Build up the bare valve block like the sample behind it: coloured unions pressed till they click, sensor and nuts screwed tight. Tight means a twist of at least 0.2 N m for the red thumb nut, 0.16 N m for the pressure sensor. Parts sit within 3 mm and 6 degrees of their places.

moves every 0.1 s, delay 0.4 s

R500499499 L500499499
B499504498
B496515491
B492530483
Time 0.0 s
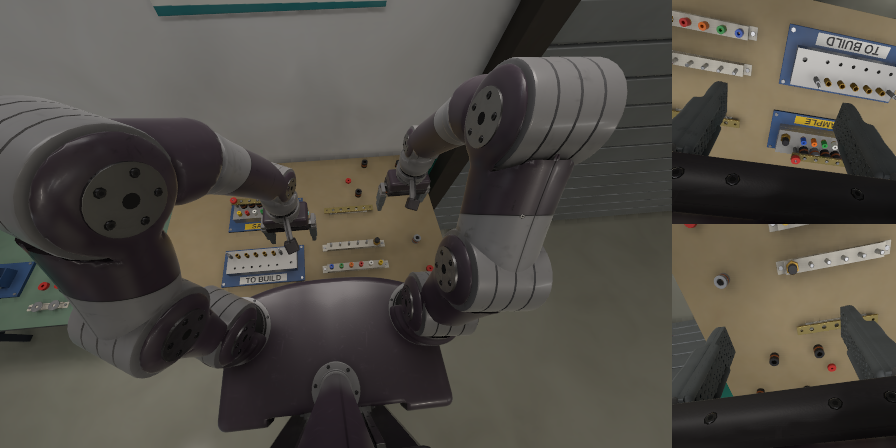C562 R548649342500600500400500490094e549540296 L478647316500600501400501491094e462536275

B489542477
R492497496 B487550473
B486553471
B486552472
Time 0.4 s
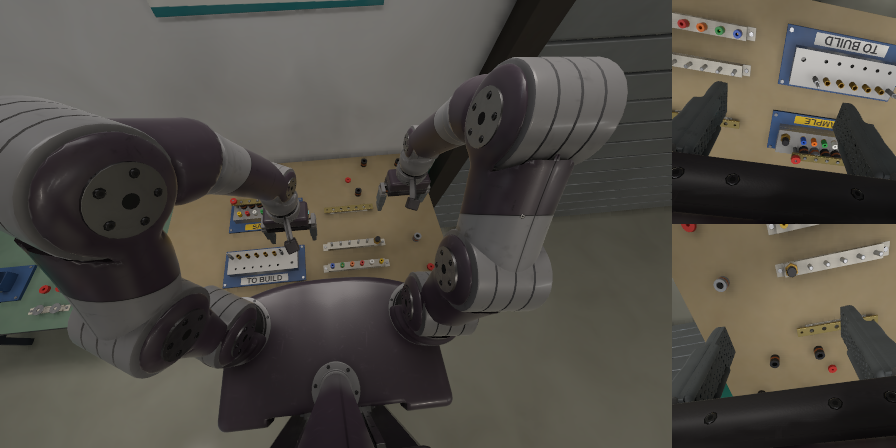C563 R547650341499600500400499490094e547540296 L477647316500600500400500491094e460536274

B488545475
B492533481
B495519489
hold
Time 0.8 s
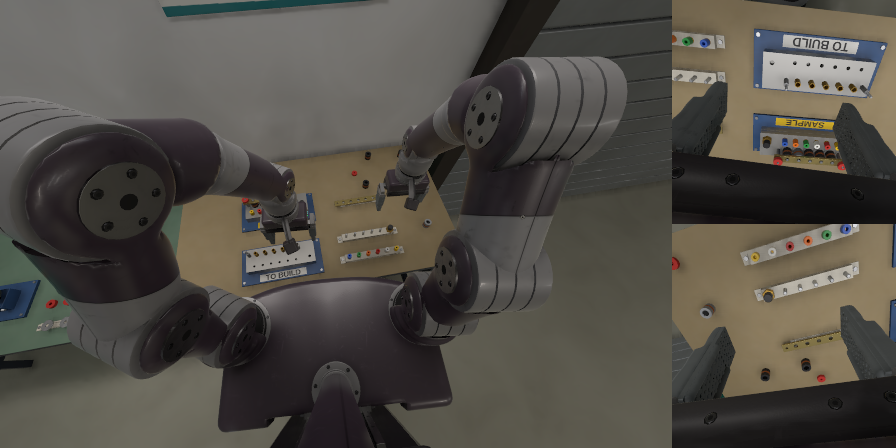C562 R548649342500600500400500490094e552540298 L478647316501600501400501491094e465536276

hold
hold
hold
hold
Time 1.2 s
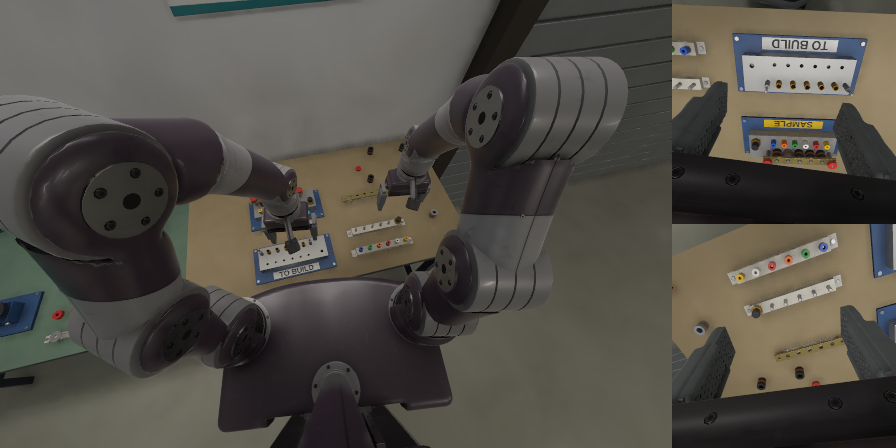C562 R549649342500600500400500490094e552540297 L480647316501600501400501491094e464536276

L496500498
hold
hold
hold
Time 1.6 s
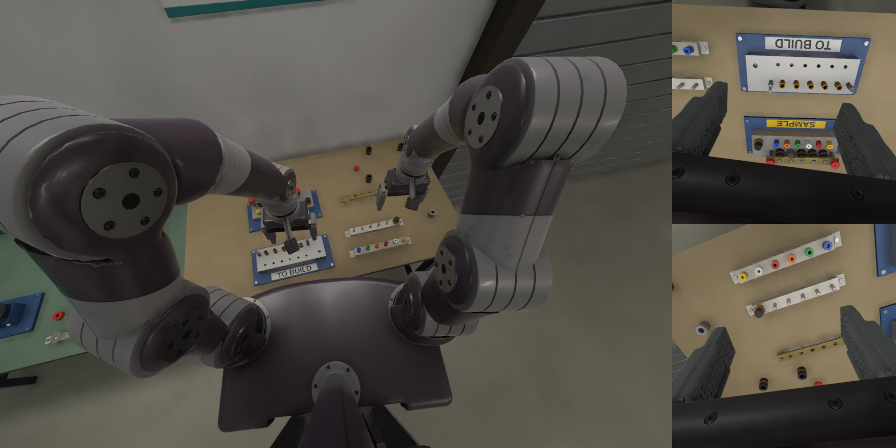C562 R547649342500600500400500490094e548540296 L478647316500600500400500491094e461536275

R497509498500491500460 L489499503500498500500
R491521496500480500460 L474499507500495500500
R484534494500468500460 L457499511500492500500
R480544493500458500472 L443498513500490500500
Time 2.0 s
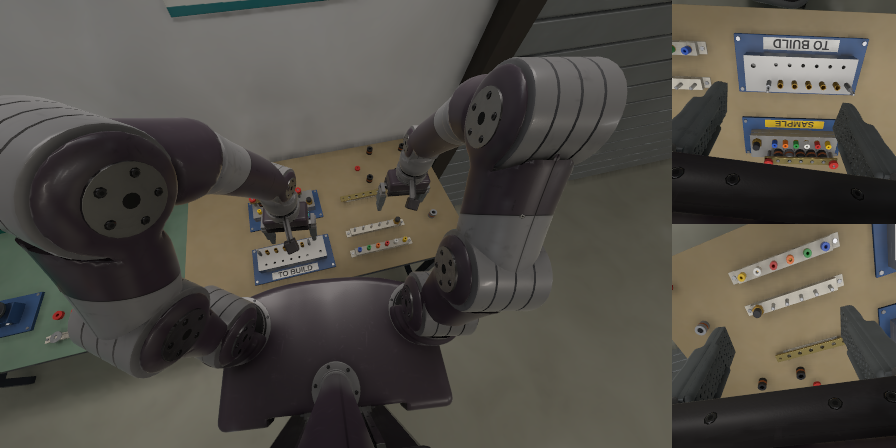C562 R548649342500600500400500490094e549540296 L478647316501600500400501491094e462536275

R479549491501453500500 L436498512500488501500
R478552490501450501500 L434498508500486501500
R478553490500450501500 L433498502500485501500
R479553491501450500500 L433498496500484502500
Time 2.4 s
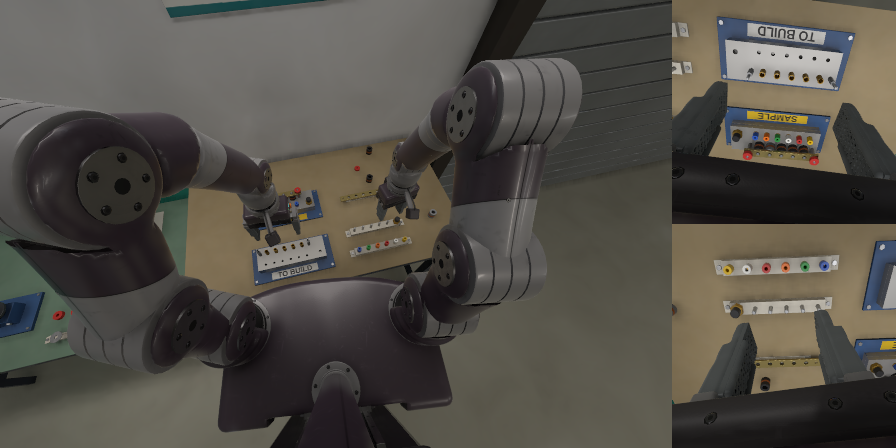C562 R544659341500600500407500462053e547544302 L467646319501600500401501484094e458536276

R480552491501452500500 L434497489500483502500
R482549491501457501500 L436497481500483502500
R487538493501471501500 L440497471500482502500
R493527495501484501500e491526507 L444497463500482502500
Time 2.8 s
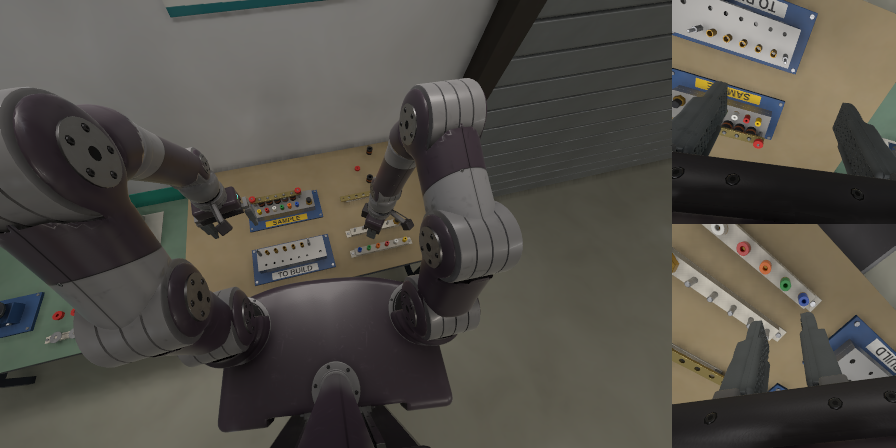C562 R534685336500600499466499406030e539558317 L435646323502600500408502462094e450536279

R498513497501493500500e495513506 L451496454499482502500
R501503499 L458496447499482502500
R501500499500500500500 L466497442499483502500
L473498438499484501500
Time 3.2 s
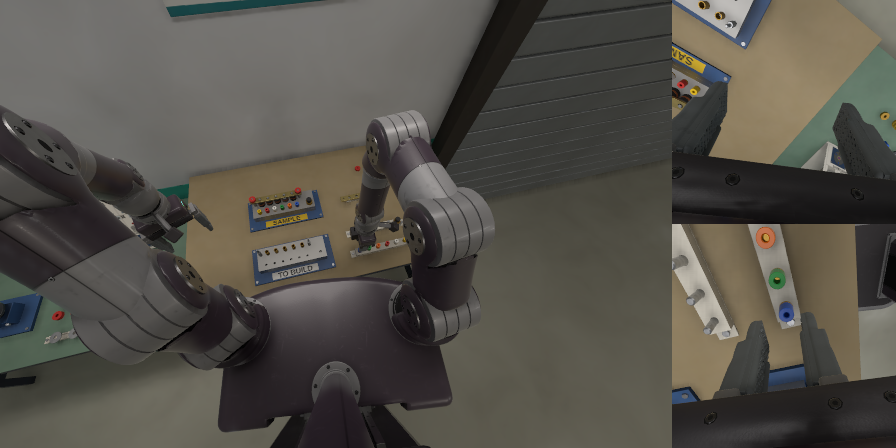C562 R527705333500600499520499402030e531577326 L408645313502600501421502439094e440537277

R501499500 L479497436499485501500
L483498434498486501500
L488500436498488501500
L492503440499489501500
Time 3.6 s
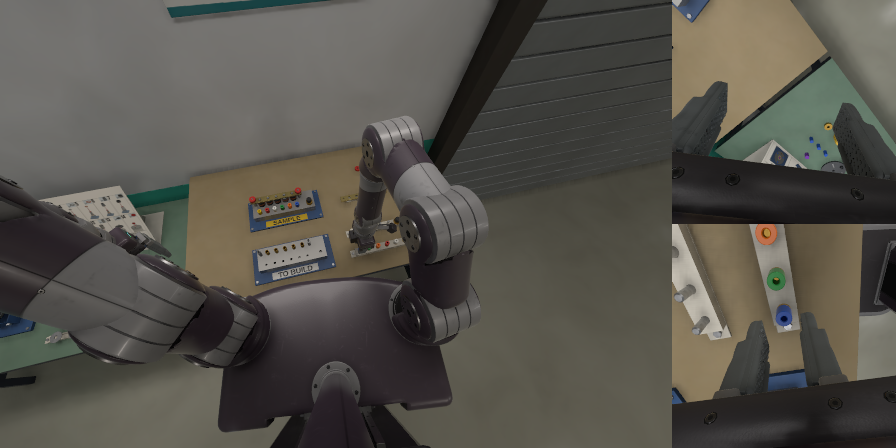C562 R527707333500600500524500403030e530580328 L391644294501600502437502422094e434537270

L496506455499492500500
L498508472498495500500
L500505486
R501500500
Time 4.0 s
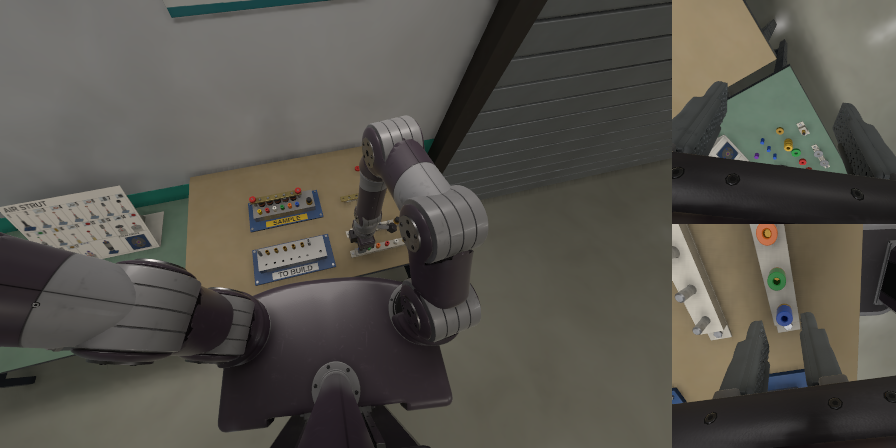C562 R527707334500600499524499403030e530580328 L382644263500600502457502410094e431537261

hold
hold
hold
hold
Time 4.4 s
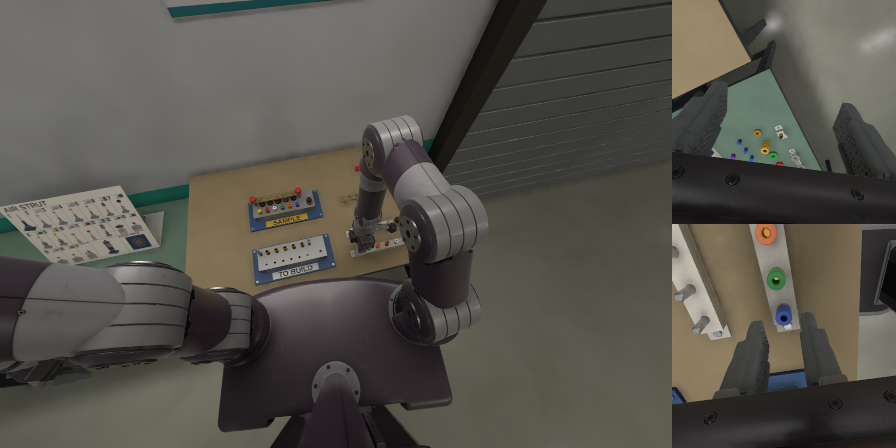C562 R527707334500600500524500403030e530580328 L381647252500600501463501407094e428539256

R501499499
L501499499
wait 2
R502509499
R502518499e497518511 Le500501500
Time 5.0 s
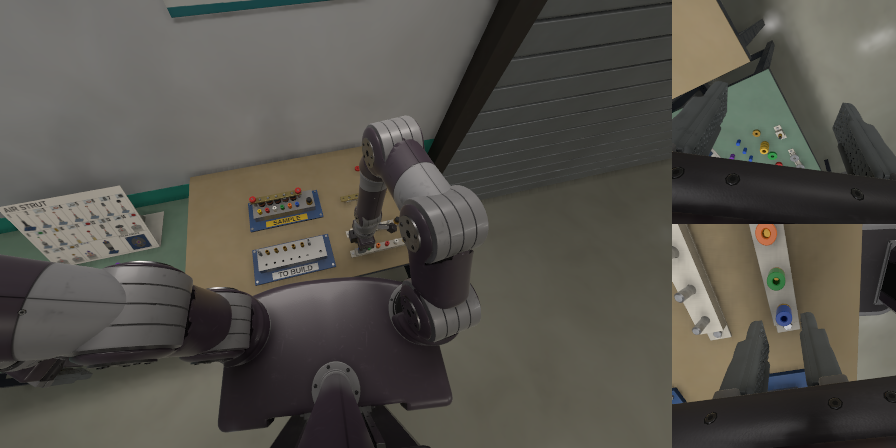C562 R527707334500600500524500403030e530580328 L381647252500600501463500407094e428539256

R502520500e497520512
R501517500
R501510500
hold
hold
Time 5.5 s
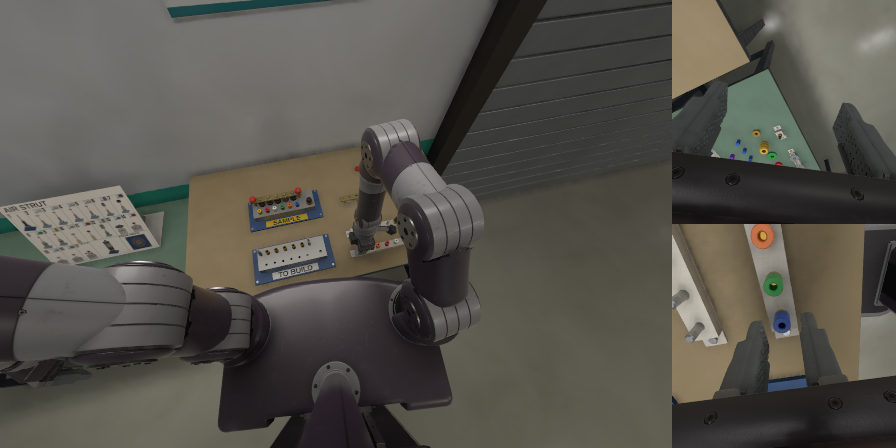C562 R527711333500600499524499403030e529584331 L381647252500600501463501407094e428539257

hold
R500499500501500500470
hold
hold
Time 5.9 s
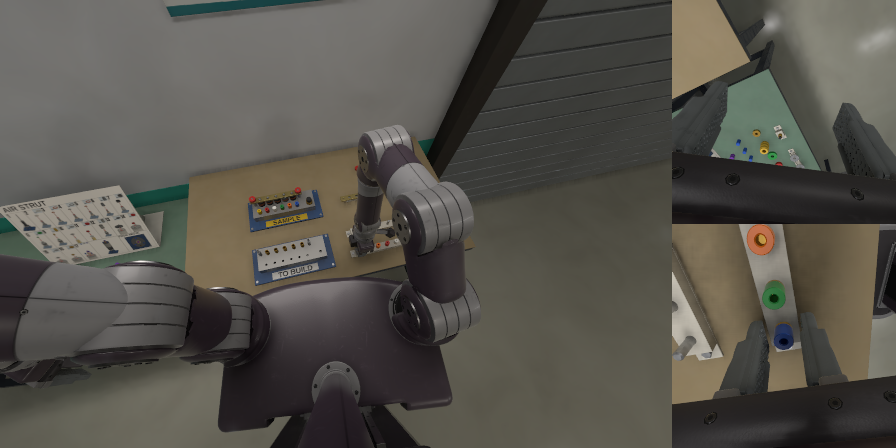C562 R527716333500600499524499403030e529589332 L381646252500600500463500407094e429539256

hold
R501498499
R501491499
R497483499
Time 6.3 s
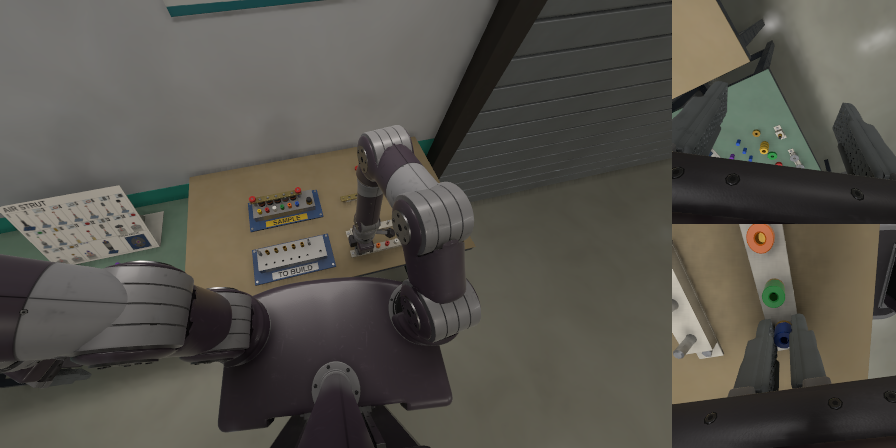C562 R527715333500600500524500403015e528589332 L381646252500600501463500407094e429539256

R478478497
R455478494e463479484 Le501500500
R440483493
R432490492e455494472
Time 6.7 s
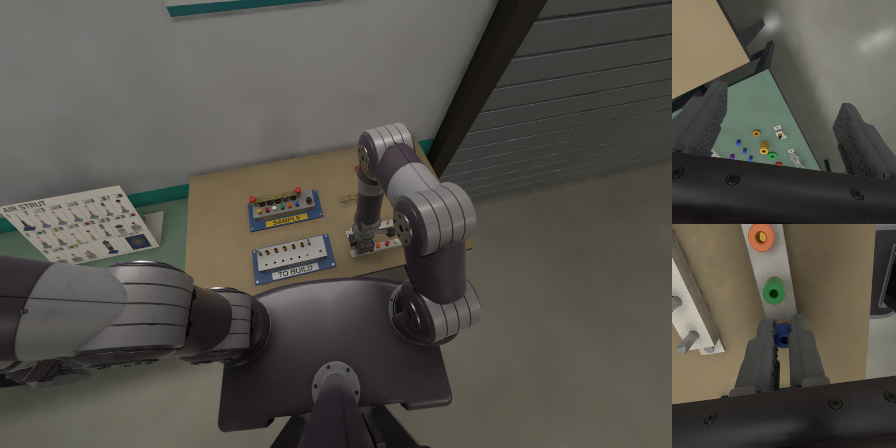C562 R527714333500600500524500403015e528587331 L381646252500600500463500407094e429539256

R430493492e460500469 Le499499500
R435495494
R452502493
R470509495
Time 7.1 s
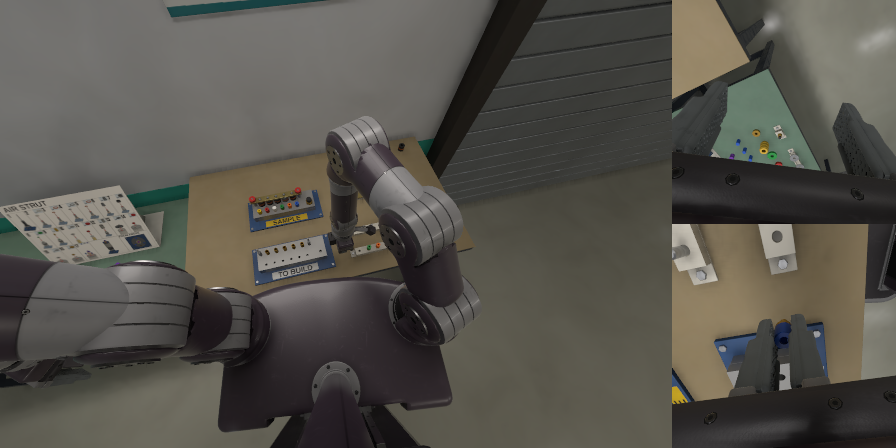C562 R510705331500600501524501403015e514579325 L381647252500600500463500407094e429539256

R485507498
hold
L502499500
hold
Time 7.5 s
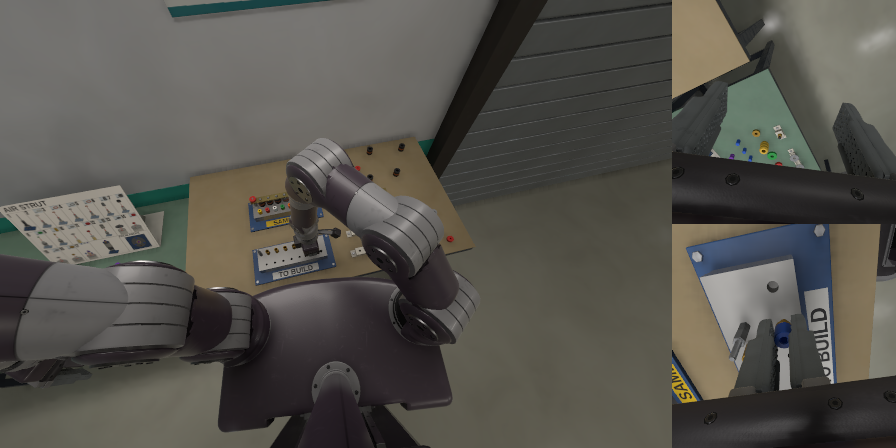C562 R482705327501600500524500403015e500581314 L382647252500600501463500407094e429539257

hold
R500499499
R500499498
R501500498
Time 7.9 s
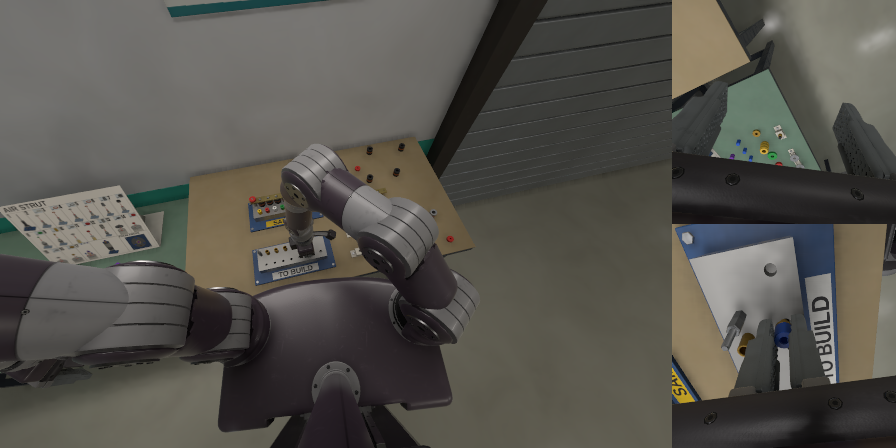C562 R479706327500600500524500403015e497583313 L382647252500600500463500407094e429539256

R501502499
R501505500
R501507500
R501505499
hold
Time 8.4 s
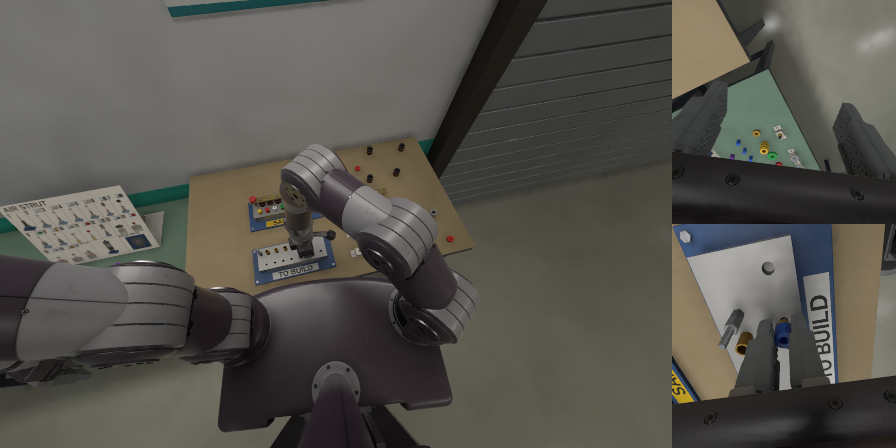C562 R479706326500600500524500403015e497583313 L382647252500600501463500407094e429539256

R502501500
hold
R502500500
R502505500
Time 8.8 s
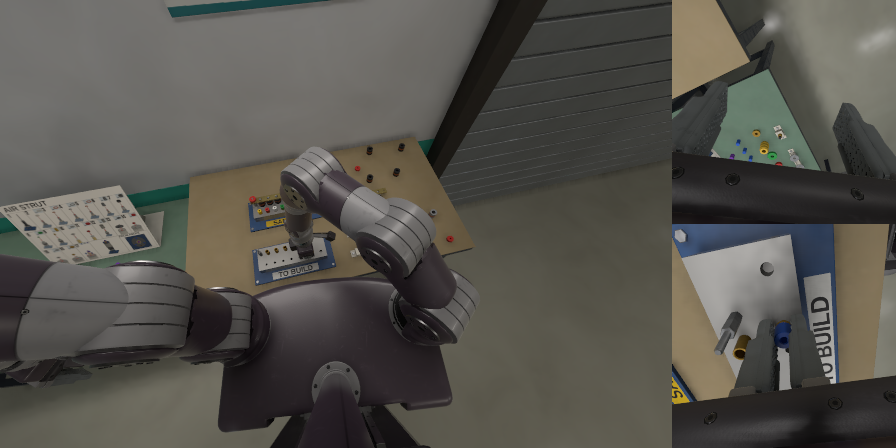C562 R479708327500600500524500403015e496585313 L382647252500600501463501407094e429539257

R501510500
R501510500
R502511500
R502505500
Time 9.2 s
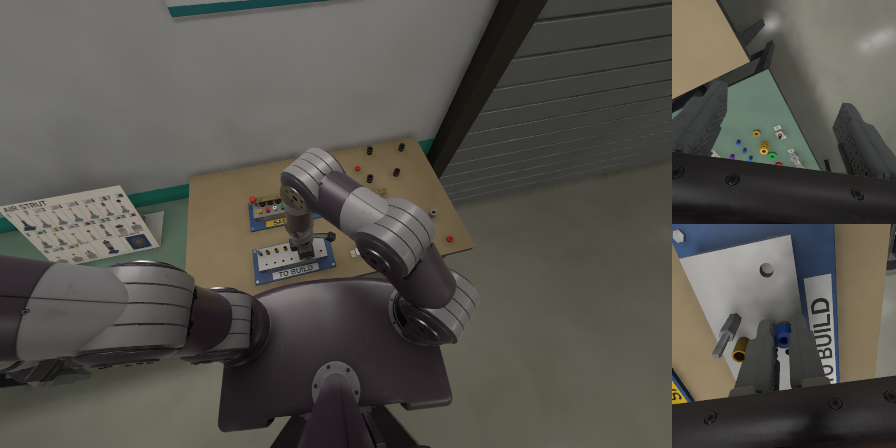C562 R479709327500600500524500403015e496585313 L382647252500600501463501407094e429539257

R502498500
R502497500
R502496500
hold
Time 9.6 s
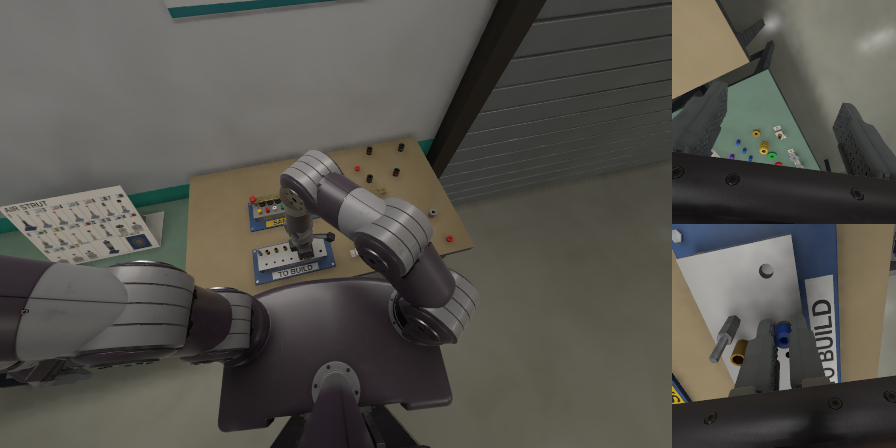C562 R478710327500600501524501403015e495587315 L382647252500600501463501407094e429539257

hold
R501499499500500500500
hold
hold
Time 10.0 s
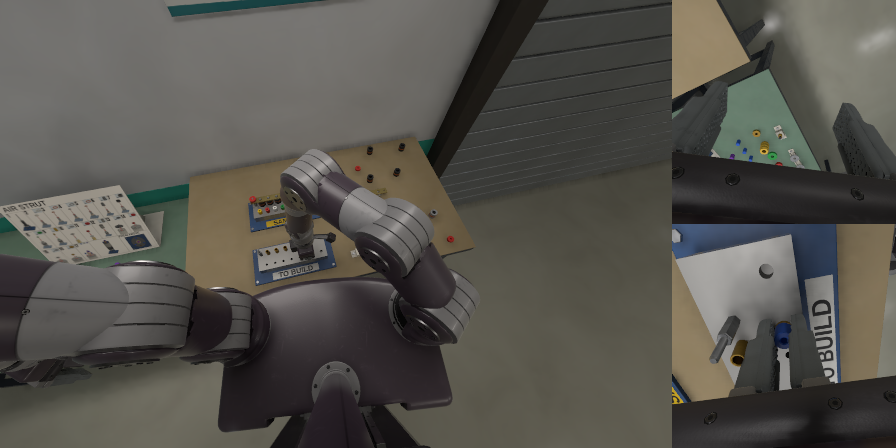C562 R479710326500600500524500403015e497586313 L382647252500600500463500407094e430539256

hold
hold
hold
hold
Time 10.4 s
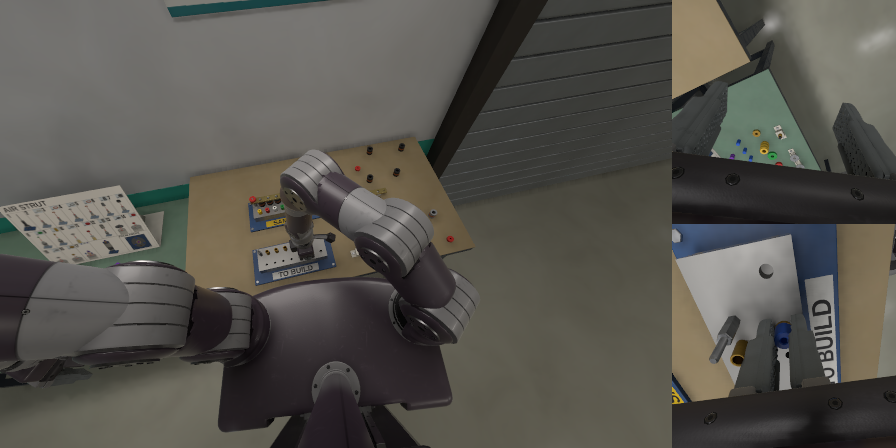C562 R479710326500600500524500403015e496587313 L382647252500600500463500407094e429539256

hold
R501499499500500500515
hold
hold
hold
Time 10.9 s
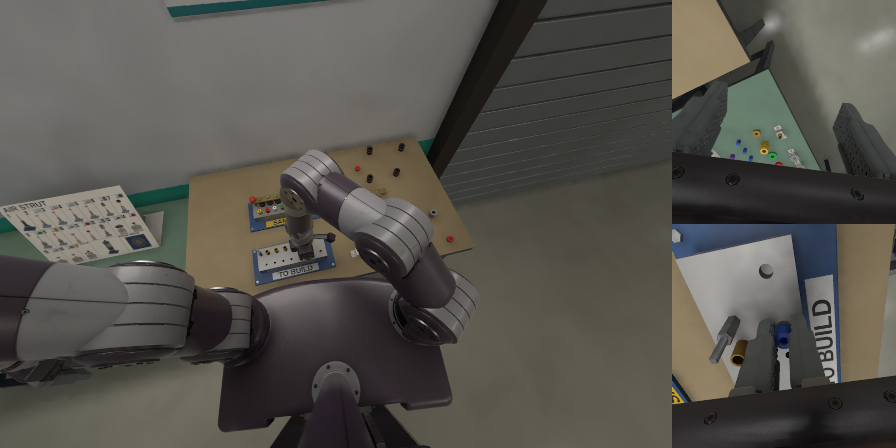C562 R479710326500600500524500403015e496587313 L382647252500600500463500407094e429539256

hold
R501493500
R501483501
R514480502
R535484504
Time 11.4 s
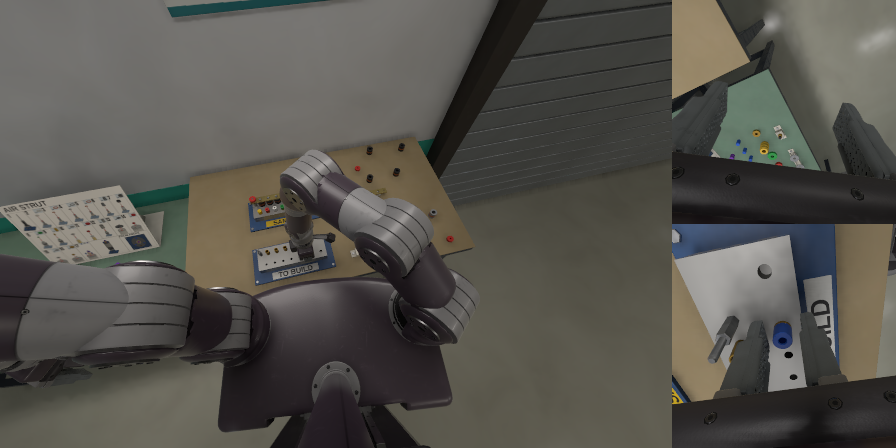C562 R479710326500600500524500403030e496586313 L382647252500600501463501407094e429539256

R551492507
R559500509
R561505509
R561506509e542504519 Le499499500
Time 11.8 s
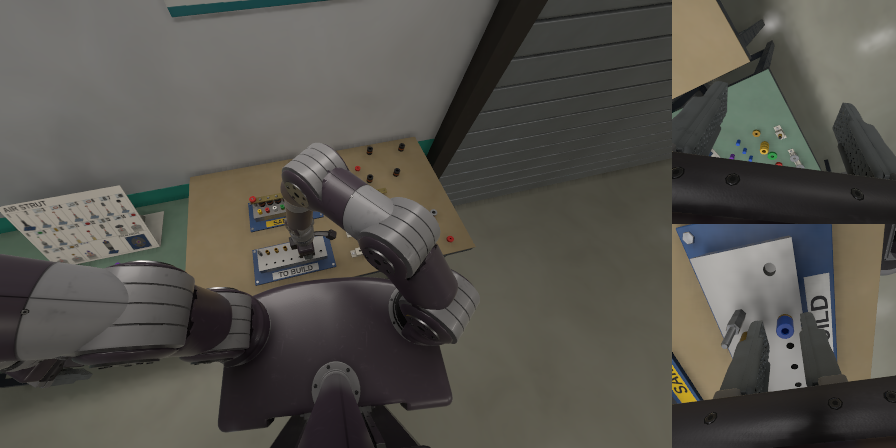C562 R479705327500600500524501403030e499581313 L382647252500600500463500407094e429539256

R561507508e547506515 Le499499500
R557507508e549508509 Le499499500
R550510508e545512502 Le499499500
R540515507e536516498 Le499499500
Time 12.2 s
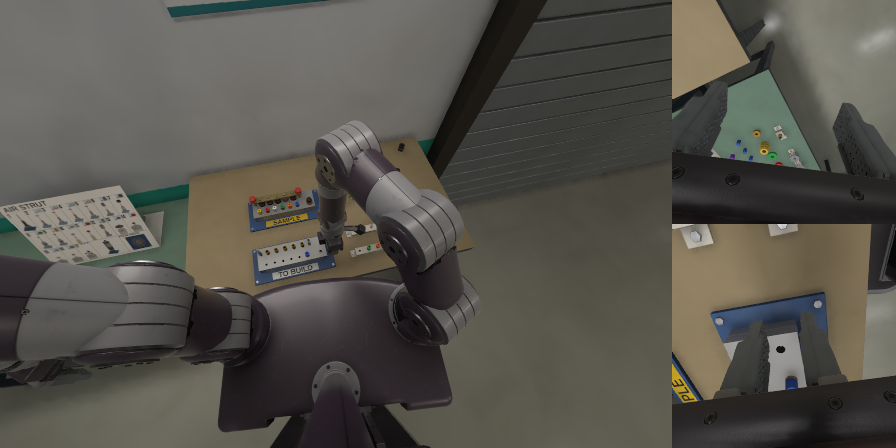C562 R505704331500600501524501403030e512578322 L382647252500600501463501407094e429539256

R525518506e522519496 Le500499500
R510519504e509520494 Le500499500
R502513502e502515495
R500505501e500506496
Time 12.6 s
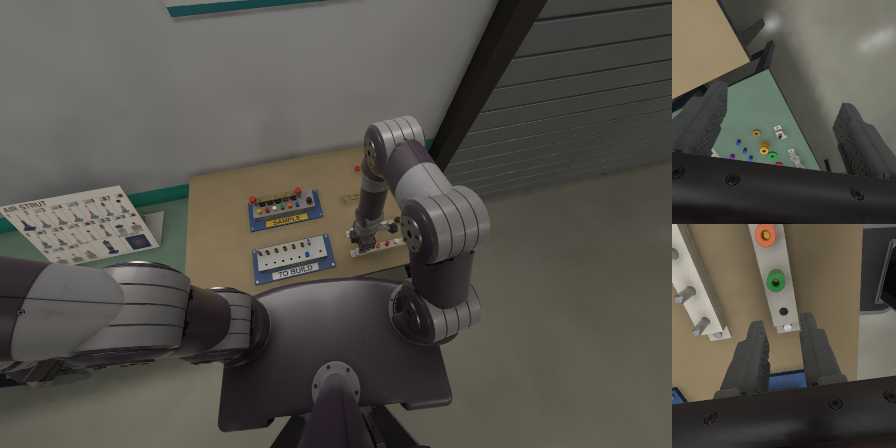C562 R529708334499600500524500403030e532581328 L381647252500600501463501407094e428538256

R500500501500500500500e500501497
Re500500499
hold
R501500500500500500470
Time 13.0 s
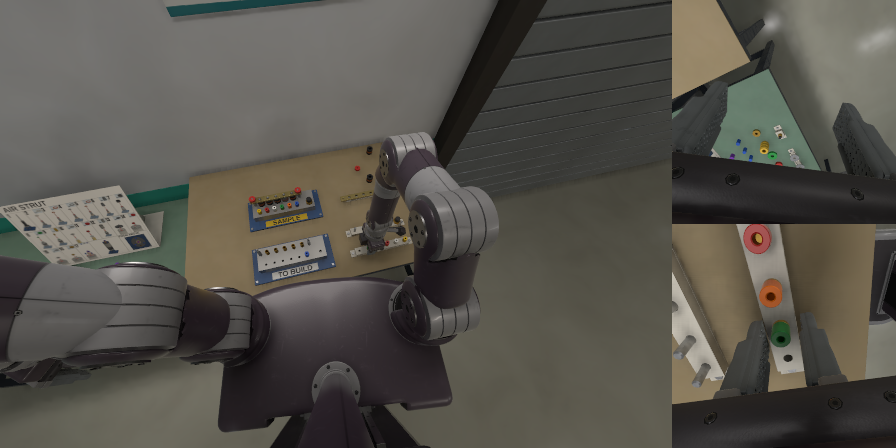C562 R536715335500600500524500403030e538589328 L381646252500600501463500407094e428538256

hold
hold
hold
hold
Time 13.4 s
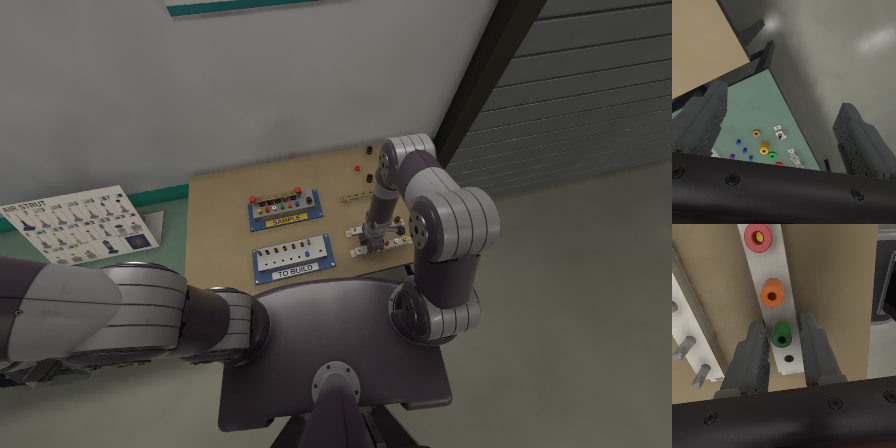C562 R536715336500600500524500403030e538589328 L381646252500600501463500407094e428538256

R501494499
R501486499
R487479497e487480501 Le500501500
R466477493e470477494
